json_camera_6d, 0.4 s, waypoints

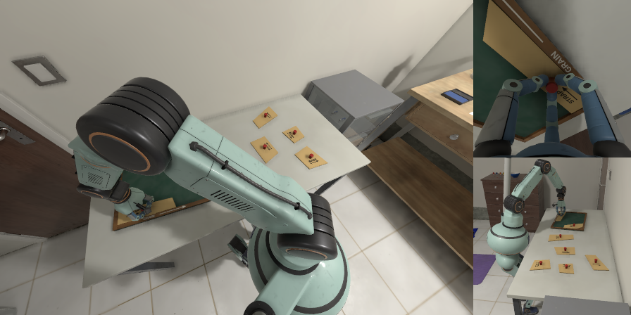R -378 210 641, -2 57 82, -83 46 -33, 14, tips 0 -15 146, 13 7 147, -13 7 147. Base. Camera 680, 0 -55 -83
{"arm": {"position": [-0.378, 0.210, 0.641], "rotation": [0.564, 0.684, -0.462, -0.825, 0.457, -0.331], "gripper": 0.014, "thumb": [0.000, -0.015, 0.146], "index": [0.013, 0.007, 0.147], "middle": [-0.013, 0.007, 0.147]}, "base": [0.000, 0.000, 0.000]}

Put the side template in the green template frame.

{"arm": {"position": [-0.378, 0.207, 0.636], "rotation": [0.564, 0.684, -0.462, -0.826, 0.457, -0.331], "gripper": 0.033, "thumb": [0.000, -0.024, 0.146], "index": [0.021, 0.012, 0.146], "middle": [-0.021, 0.012, 0.146]}, "base": [0.000, 0.000, 0.000]}
